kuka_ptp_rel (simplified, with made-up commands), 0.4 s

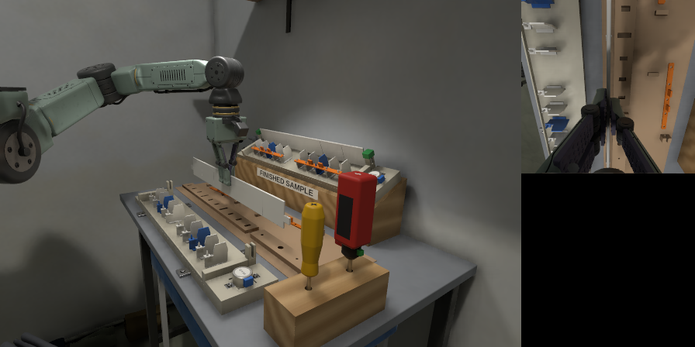R joints -52 108 80 112 70 92 32, 662 -56 132, 1 0 -100, 100 -8 1, 3. Torso joints 619. Base. Camera 276 -690 339, 59 76 -26, 79 -61 1

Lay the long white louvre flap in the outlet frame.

PTP_REL {A1 -8.63, A2 -1.47, A3 -1.96, A4 11.30, A5 0.06, A6 -1.60, A7 -2.52}
GRIP(0.0)
